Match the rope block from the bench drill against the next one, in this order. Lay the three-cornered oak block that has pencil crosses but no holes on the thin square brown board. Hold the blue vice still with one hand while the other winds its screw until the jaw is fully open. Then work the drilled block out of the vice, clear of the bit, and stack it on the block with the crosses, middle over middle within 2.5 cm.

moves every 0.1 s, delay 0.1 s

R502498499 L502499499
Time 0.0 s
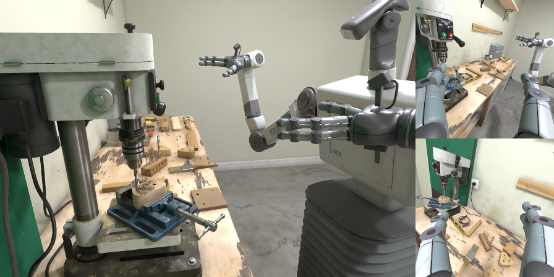C519 R506519524421509439440469573126t500425646i512574647m488574647e567605551 L546532371433507574573488567126t500575645i512426647m488426647e616616325

R500504501501501498500t500505500i500495500m500495500
R496513504502501495500 L501499500
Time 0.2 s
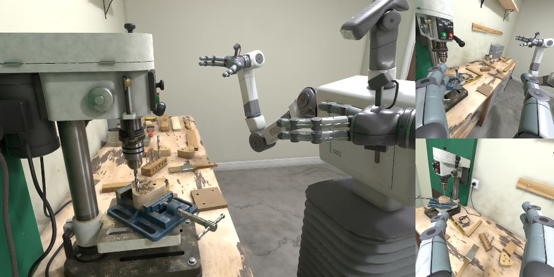C519 R506519524421510439440469574126t500425646i512574647m488574647e567605551 L546532371433507574573488567126t500575645i512426647m488426647e616616325

R491527509503502490500
R487539512505504486500t500504500i500496500m500496500
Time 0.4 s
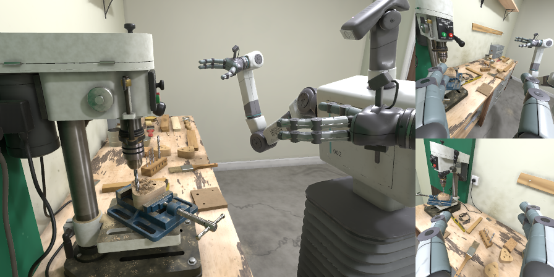C519 R505523525421514440439471574122t500430646i512569647m488569647e568606551 L546532371433507574573488567126t500575645i512426647m488426647e616616325

R485547514507504483500i500496500m500496500
R484549515507504482500t500501500i500501500m500501500
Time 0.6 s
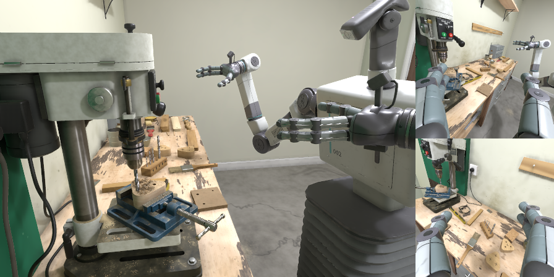C519 R500536529422529444438476575117t500432646i512566647m488566647e573608552 L546532371433507574573488567126t500575645i512426647m488426647e616616325

R484548515507505482500t500507502i500495501m500495501
R484548515507505482500t500501500i500499500m500499500e524494516
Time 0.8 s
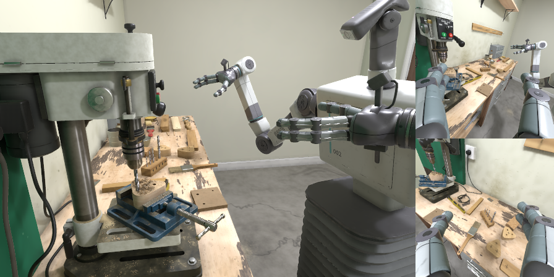C519 R497547532425541448437481576116t500433646i512567647m488567647e577608554 L546532371433507574573488567126t500575645i512426647m488426647e616616325

R484548515507505482500t500505501i500495501m500495501e523491518
R484548515507505482500t500513502i500489502m500489502e515490514
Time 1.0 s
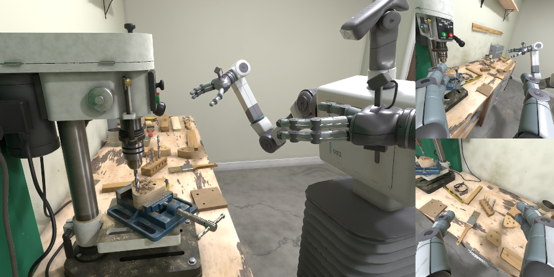C519 R494555535429551452437485576111t500435647i512564648m488564648e580607556 L546532371433507574573488567126t500575645i512426647m488426647e616616325

R484547514506505482500t500502500i500499500m500499500
R483547514507505482500t500507501i500495501m500495501
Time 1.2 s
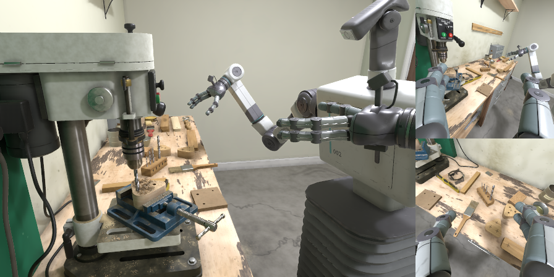C519 R490568539436564458439491579098t500443648i512558649m488558649e585605559 L546532371433507574573488567126t500575645i512426647m488426647e616616325

R483550514507505482500t500491498i500507498m500507498
R483550513506504483500t500493498
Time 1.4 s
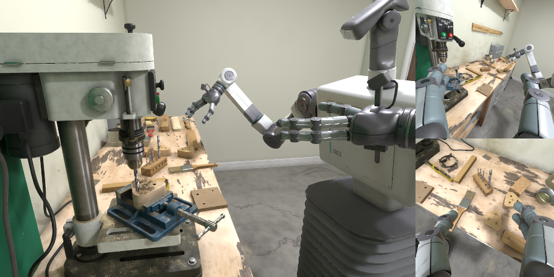C519 R486580543444574463441495580100t500442648i512559648m488559648e585602562 L546532371433507574573488567126t500575645i512426647m488426647e616616325

R484550509505503486500e498494504
R485551505505503489500e498499500
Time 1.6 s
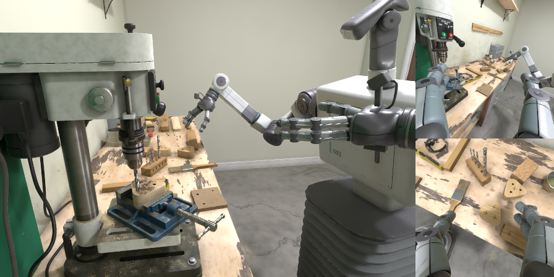C519 R483588545450580466442498581110t500436646i512563647m488563647e586601563 L546532371433507574573488567126t500575645i512426647m488426647e616616325

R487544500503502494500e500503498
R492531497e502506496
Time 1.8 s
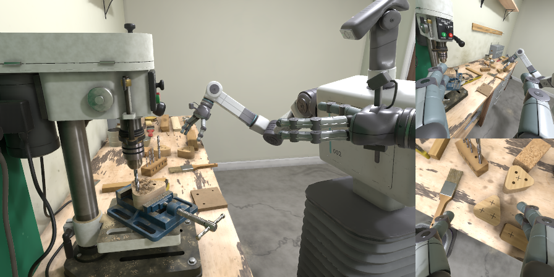C519 R479601545456585470443500582113t500435646i512565647m488565647e585601563 L546532371433507574573488567126t500575645i512426647m488426647e616616325

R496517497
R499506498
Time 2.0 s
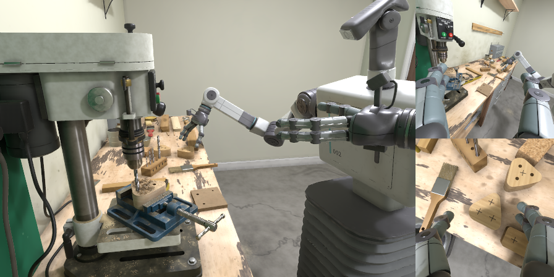C519 R478605545456585470443500582113t500435646i512565647m488565647e586601562 L546532371433507574573488567126t500575645i512426647m488426647e616616325

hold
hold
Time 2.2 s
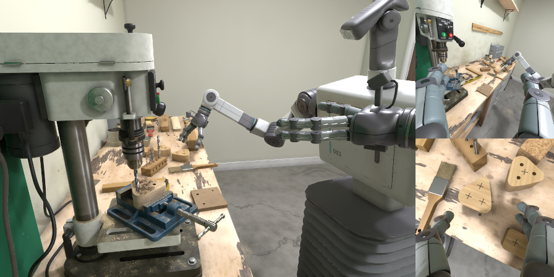C519 R478606545456585470443500582113t500434646i512565647m488565647e586602562 L546532371433507574573488567126t500575645i512426647m488426647e616616325

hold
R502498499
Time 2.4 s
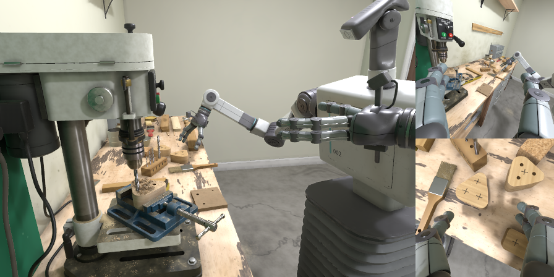C519 R478606545456585470443500582113t500434646i512565647m488565647e586602562 L546532371433507574573488567126t500575645i512426647m488426647e616616325

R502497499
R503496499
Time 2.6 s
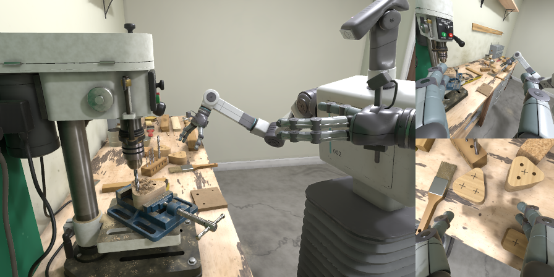C519 R478606545456585470443500582113t500434646i512565647m488565647e586602562 L546532371433507574573488567126t500575645i512426647m488426647e616616325

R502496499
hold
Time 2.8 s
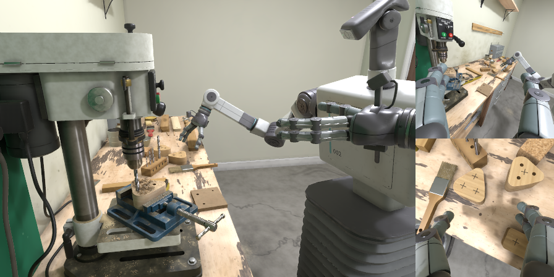C519 R478606545456585470443500582113t500434646i512565647m488565647e586602562 L546532371433507574573488567126t500575645i512426647m488426647e616616325

hold
R497497491
R493497482500499500500
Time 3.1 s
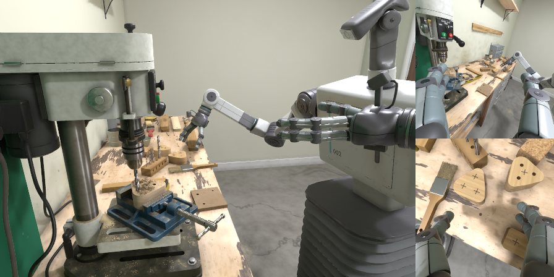C519 R478606545456585470443500582113t500434646i512565647m488565647e586602562 L546532371433507574573488567126t500575645i512426647m488426647e616616325

R487497470500497500500
R483498463500496500500e477494497
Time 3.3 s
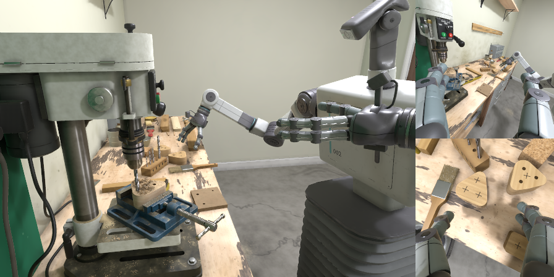C519 R477606541456585469443500582113t500434646i512565647m488565647e584602562 L546532371433507574573488567126t500575645i512426647m488426647e616616325

R484497466e478495496
R490497476500498500500e485497497
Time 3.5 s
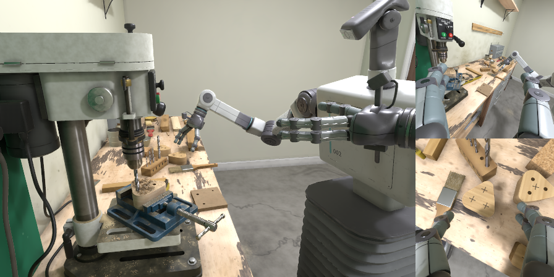C519 R473606534457585468441500580113t500434646i512565647m488565647e580600562 L546532371433507574573488567126t500575645i512426647m488426647e616616325

R496498488
hold
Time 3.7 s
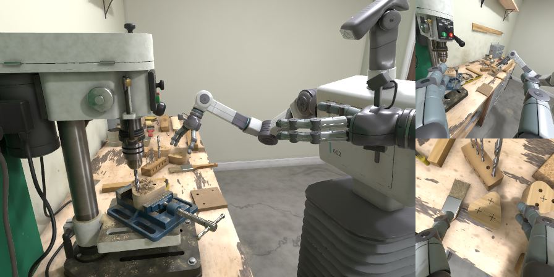C519 R470605528458585468439500579113t500434646i512565647m488565647e576599561 L546532371433507574573488567126t500575645i512426647m488426647e616616325

hold
hold
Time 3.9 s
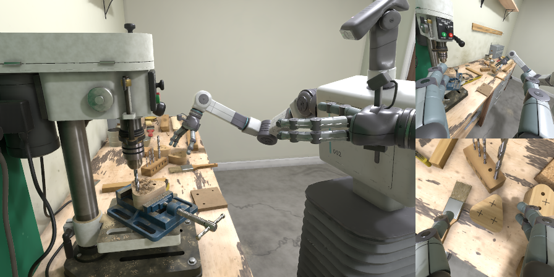C519 R470605527458585468439500579113t500434646i512565647m488565647e576599561 L546532371433507574573488567126t500575645i512426647m488426647e616616325

R501504499t500504500i500498500m500498500
R500510498t500510500i500492500m500492500
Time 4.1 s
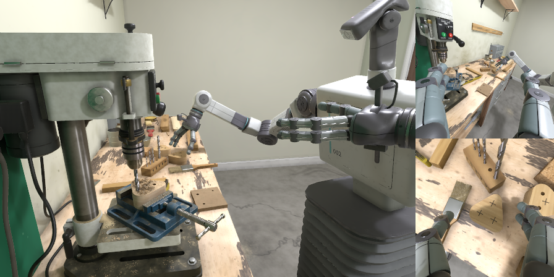C519 R470605528458585468439500579113t500434646i512565647m488565647e576599561 L546532371433507574573488567126t500575645i512426647m488426647e616616325

R500517499t500513500i500488500m500488500
R500520499i500489500m500489500
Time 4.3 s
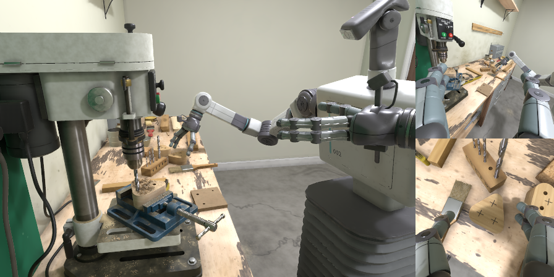C519 R469609527458585467439500579103t500440646i512561647m488561647e577601560 L546532371433507574573488567126t500575645i512426647m488426647e616616325

R501518499i500489500m500489500
R501513499t500503500i500488500m500488500
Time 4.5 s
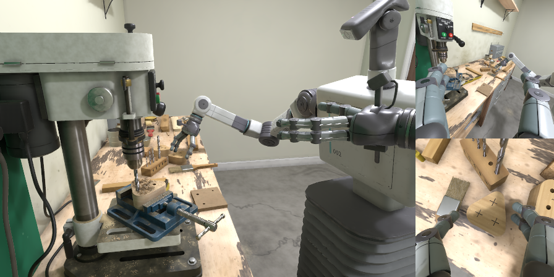C519 R469612527458585468439500579091t500446646i512555647m488555647e578601560 L546532371433507574573488567126t500575645i512426647m488426647e616616325

R502506500t500504500i500488500m500488500
Rt500506500i500488500m500488500
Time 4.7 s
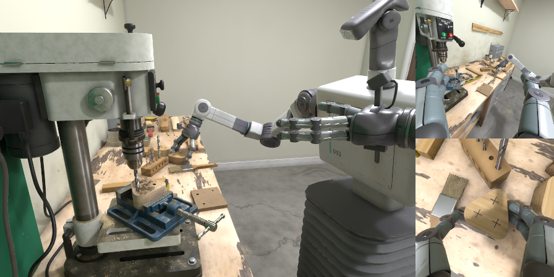C519 R469616527458585468439500579081t500448646i512547647m488547647e580603560 L546532371433507574573488567126t500575645i512426647m488426647e616616325

Rt500508500i500489500m500489500
Rt500508500i500495500m500495500
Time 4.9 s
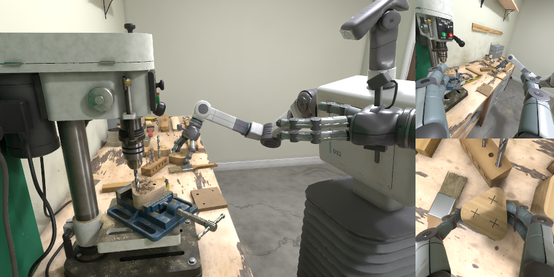C519 R469616527458585468439500579074t500450646i512542647m488542647e580603560 L546532371433507574573488567126t500575645i512426647m488426647e616616325

Rt500501500i500499500m500499500
Rt500506500i500495499m500496499
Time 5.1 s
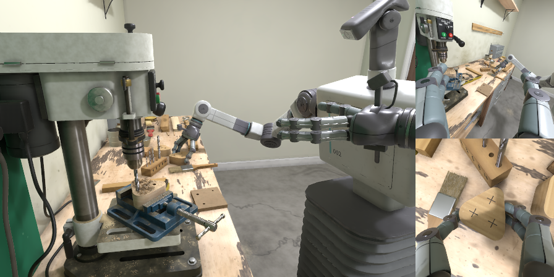C519 R469616527458585468439500579071t500452646i512540647m488540647e580603560 L546532371433507574573488567126t500575645i512426647m488426647e616616325

Rt500512500i500491499m500491499
Ri500490499m500490499
Rt500515499i500488499m500488499
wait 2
R504488498e497500499 L498502495499499500500
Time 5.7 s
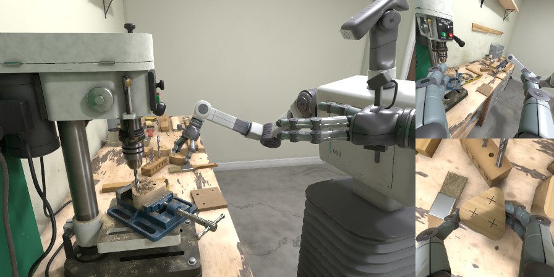C519 R469616527458585468439500579070t500452646i512540647m488539647e580603559 L546532371433507574573488567126t500575645i512426647m488426647e616616325

R508477496e496497501 L493507491499498499500
R513464490e495493504 L486514485498497499500
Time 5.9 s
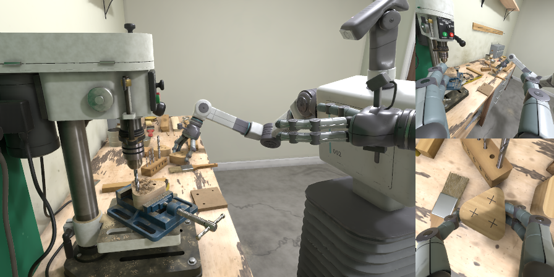C519 R470614527458585467439500579070t500452646i512540647m488539647e579603559 L545533370432508573572488568126t500575645i512426647m488426647e616616325

R519458482e493491505 L481518480496496498500
R522462468e493493503 L477522476495495498500
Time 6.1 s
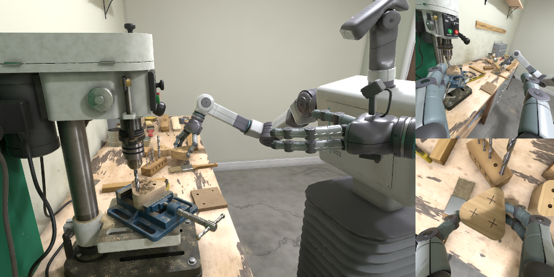C519 R474604523458585468439500579070t500452646i512540647m488539647e578601561 L540538366430511571570489571126t500575645i512426647m488426647e618617325

R523475457500501500500e493497499 L476523475495494497500
R522486450e492500497 L475524475495494497500
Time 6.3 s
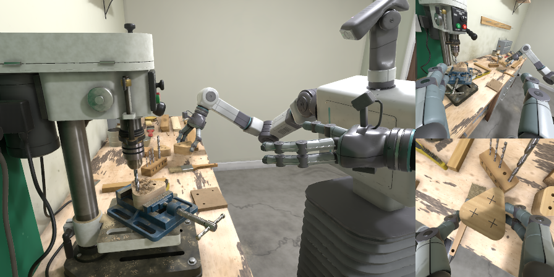C519 R477600517458585468439500580070t500452646i512540647m488539647e578600561 L536542362428514568568490573126t500575645i512426647m488426647e619617325

R521495449500501500500e491502495 L475523475495494498500
R521499446500501500500e488502493 L474524475495494498500
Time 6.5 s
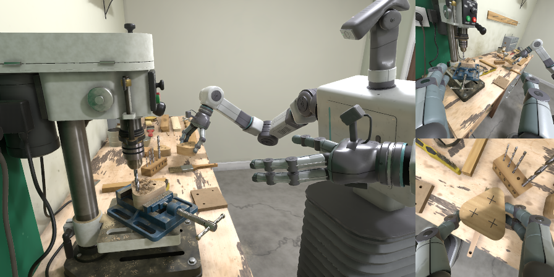C519 R481598506458585468440500580070t500452646i512540647m488539647e576600560 L530547357426518565565491576126t500575645i512426647m488426647e620617325

R520499445e484502491 L474524475495494497500
R520499446499501500500e481502489 L475524476496494497500
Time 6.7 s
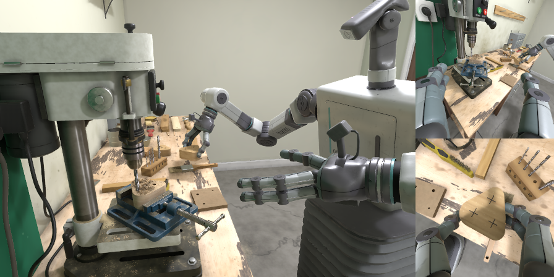C519 R485598495457585469441500581070t500452646i512540647m488539647e574601559 L524552351424521561561493579126t500575645i512426647m488426647e621617324

R521499446e477502486 L475523475495493497500
R520498448500501500500e475504481 L476522476495493498500
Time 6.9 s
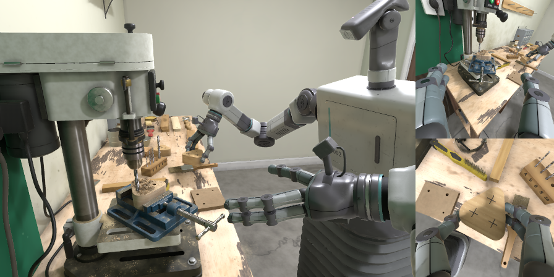C519 R490598480457585469442500581070t500452646i512540647m488539647e568601556 L517559345421526556557495582126t500575645i512426647m488426647e621617323

R520499448500501500500e473506476 L475523476495494498500
R520500447e473508471 L474524478496495498500
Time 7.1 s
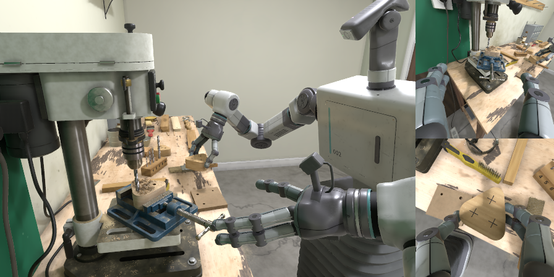C519 R493598472457585470443500582070t500452646i512540647m488539647e565602554 L513563341420528552554496584126t500575645i512426647m488426647e621616323

R520504449499501500500e474504474 L474525480496494497500
R518512455e480501481 L474525489496495498500
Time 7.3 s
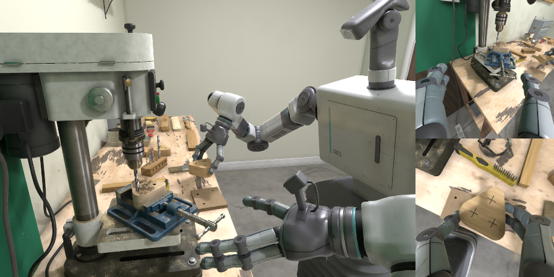C519 R497599461456585470443500582070t500452646i512540647m488539647e559603548 L507569336418531549551498586126t500575645i512426647m488426647e620616323

R516520463 L475524497497497499500
R511523476 L481518505
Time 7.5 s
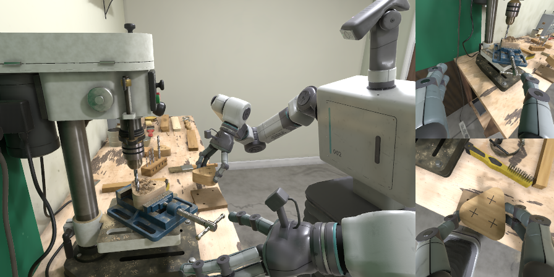C519 R500602452456585471444500583070t500452646i512540647m488539647e555603544 L501574334417533545548499588126t500575645i512426647m488426647e619616323

R507521486 L488511507499499500500
R504512495 L496504505
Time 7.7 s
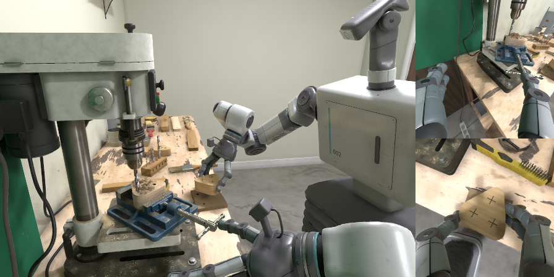C519 R502608447456585470444500583070t500452646i512540647m488539647e554605541 L497578335417534545548500588126t500575645i512426647m488426647e618616324

L500500502
hold
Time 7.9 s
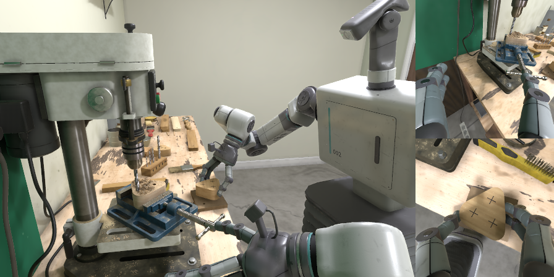C519 R502610446456585470444500583070t500452646i512540647m488539647e556606541 L496579336417534544547500588126t500575645i512426647m488426647e617617325

hold
hold
hold
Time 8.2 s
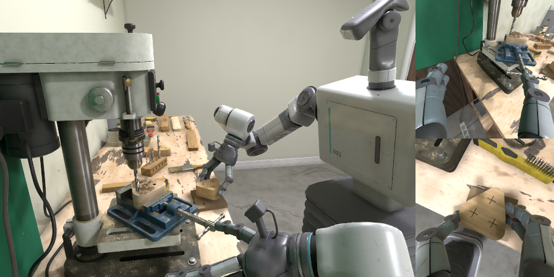C519 R502610446456585470444500583070t500452646i512540647m488539647e556606541 L496579336417534544547500588126t500575645i512426647m488426647e617617325

R500499501 L501497501
L502497501
R501499501 L502497501
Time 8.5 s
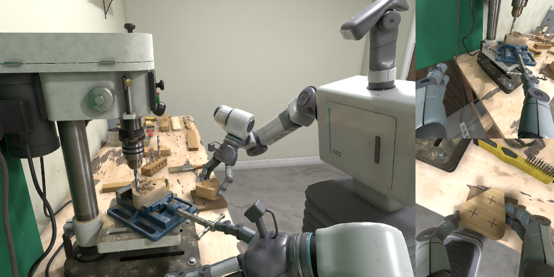C519 R502610446456585470444500583070t500452646i512540647m488539647e556606541 L496579336417534544547500588126t500575645i512426647m488426647e617617325

R501499501
hold
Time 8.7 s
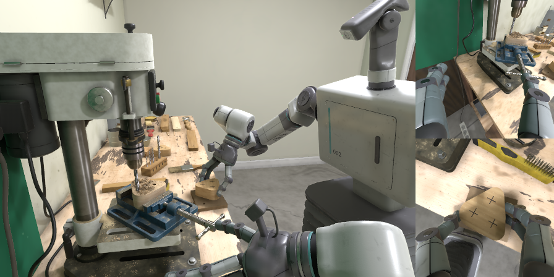C519 R502610446456585470444500583070t500452646i512540647m488539647e556606541 L496579336417534544547500588126t500575645i512426647m488426647e617617325

hold
R501501501
R501503501
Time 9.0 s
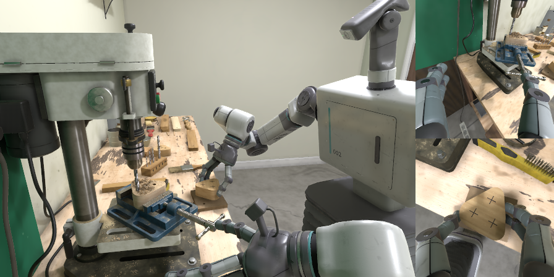C519 R502610446456585470444500583070t500452646i512540647m488539647e556606542 L496579336417534544547500588126t500575645i512426647m488426647e617617325

R501505500
R501505500
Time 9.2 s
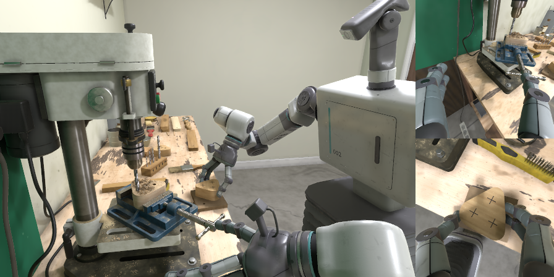C519 R502611447456585470444500583070t500452646i512540647m488539647e556606542 L496579336417534544547500588126t500575645i512426647m488426647e617617325

R501505501
R501504501
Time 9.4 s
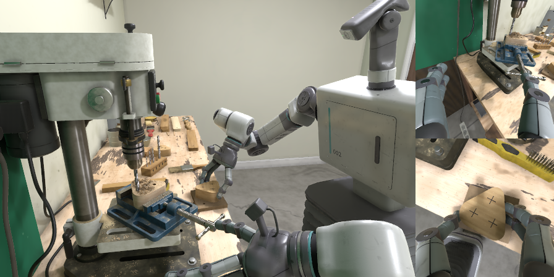C519 R502613446456585470444500583070t500452646i512540647m488539647e557606542 L496579336417534544547500588126t500575645i512426647m488426647e617617325

hold
hold
